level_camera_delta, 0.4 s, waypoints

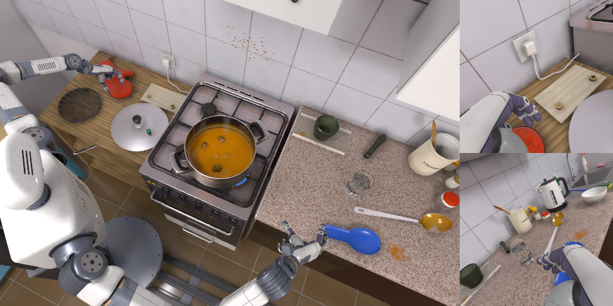R 276 924 209, 9 50 86, 100 0 -10, 96, tips 15 -12 123, 21 106 124, 4 106 125, -13 107 122, -28 104 102. L -519 1182 953, 25 94 -23, -68 0 -73, 60, tips 15 -9 124, 24 -84 125, 6 -85 125, -10 -40 67, -21 -39 59. Base. Camera 1326, 4 89 45, 100 -5 0

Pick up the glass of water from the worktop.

R500500499500500500500t500500500i500500500m500500500r500500500 L500499499500500500501t500500500i500500500m500500500r499500500l500500500 B565407548
